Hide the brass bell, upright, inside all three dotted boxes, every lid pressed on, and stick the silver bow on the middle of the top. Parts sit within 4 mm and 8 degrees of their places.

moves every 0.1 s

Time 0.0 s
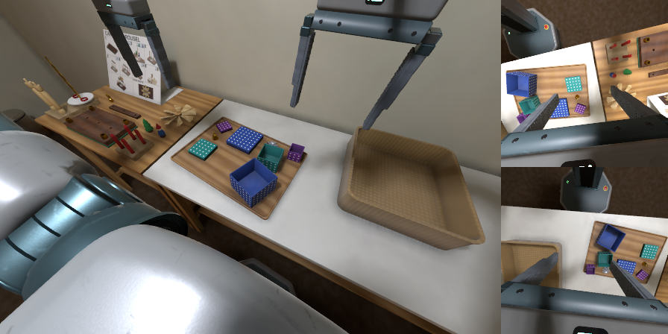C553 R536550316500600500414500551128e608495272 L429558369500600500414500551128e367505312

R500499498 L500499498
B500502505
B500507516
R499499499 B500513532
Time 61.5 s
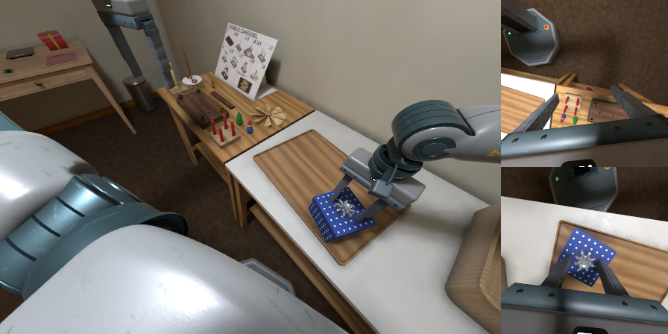C553 R563608294500600500437500578064e639526258 L428558369500600500414500551128e367505312

R501482499
R501487499
hold
R500497499
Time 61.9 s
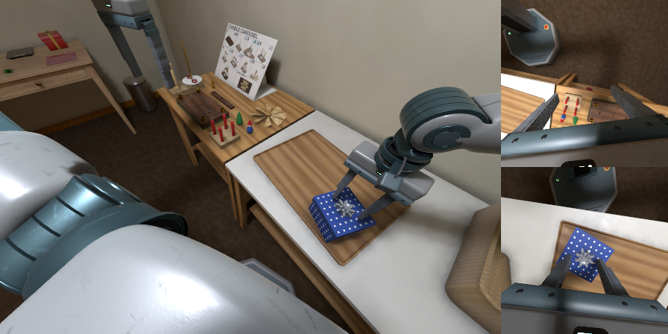C553 R563604294500600500437500578064e639524257 L428558369500600500414500551128e367505312

hold
R500499498500500500470
hold
hold
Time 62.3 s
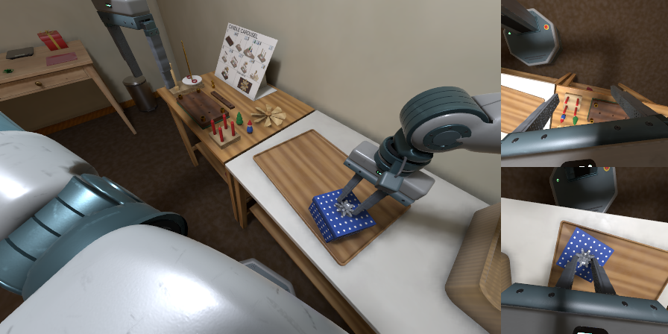C553 R563604294500600500437500578034e639524257 L428558369500600500414500551128e367505312

R500500499
R500500499501500500472
hold
hold
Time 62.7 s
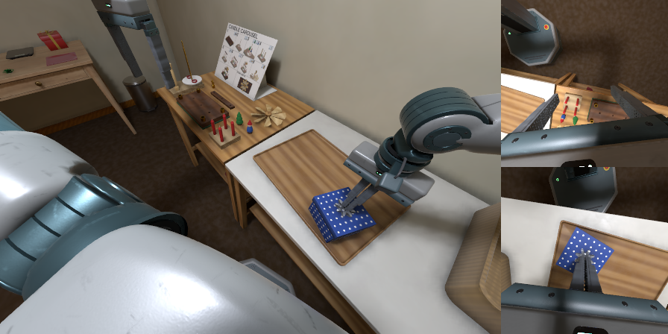C553 R563604294500600500437500578003e639524257 L428558369500600500414500551128e367505312

hold
R501500499
R500502499
R500504499
R500507499
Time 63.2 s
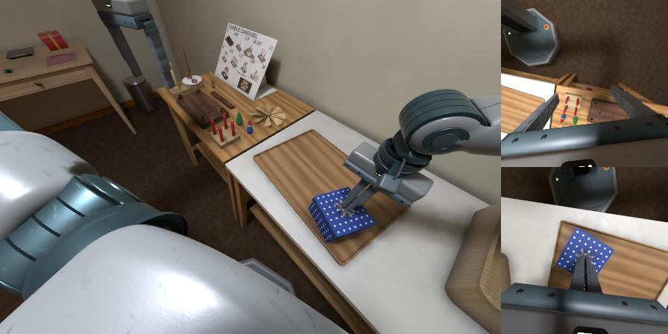C553 R563605294500600500437500578003e639524257 L428558369500600500414500551128e367505312

R500508499
R500507499
R501506499
hold
hold
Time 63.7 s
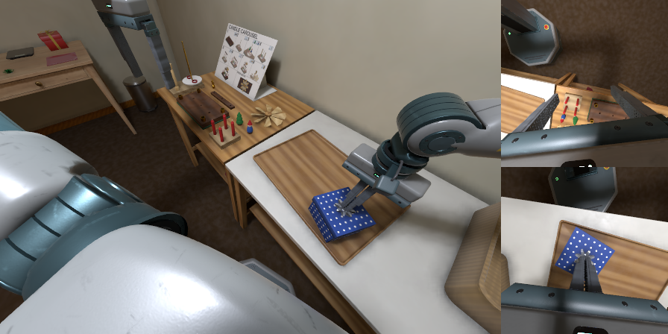C553 R563606294500600500437500578003e639525258 L428558369500600500414500551128e367505312

hold
hold
R500495498
R500482497500500500522
R497463493e496474492
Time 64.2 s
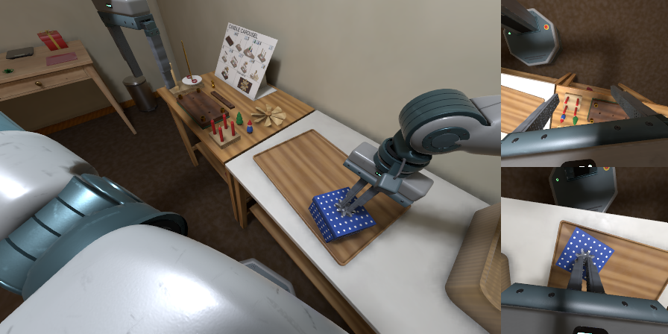C553 R563604294500600500437500578023e639524257 L428558369500600500414500551128e367505312

R493446486500500500540e494462488
R489444479500500500533e492459487
R486449474500500500531
R486459474
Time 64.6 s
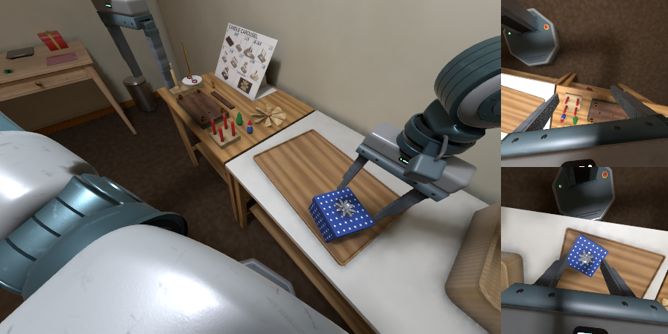C553 R560587288500600501437500578080e637512253 L428558369500600500414500551128e367505312

R488467477
R492479484
R495488491
R498496495
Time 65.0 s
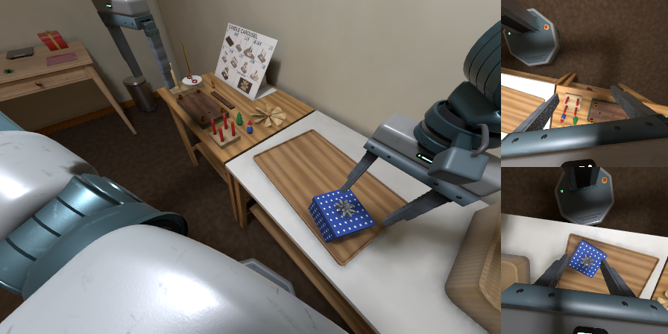C553 R557580283500600500437500578080e635506251 L428558369500600500414500551128e367505312

hold
hold
hold
hold
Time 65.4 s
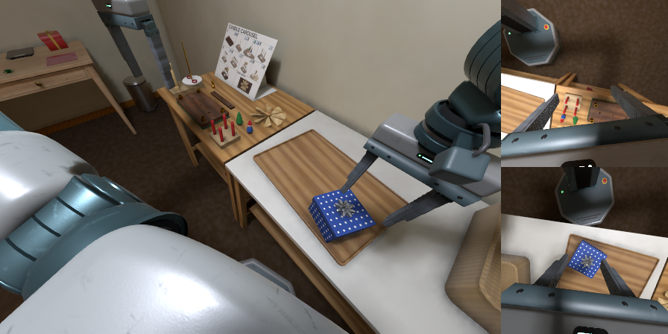C553 R557580283500600500437500578080e635506251 L428558369500600500414500551128e367505312

hold
hold
hold
hold
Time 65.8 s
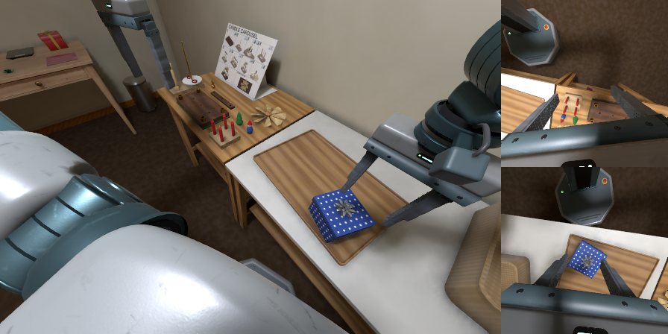C553 R557580283500600500437500578080e635506251 L428558369500600500414500551128e367505312

done
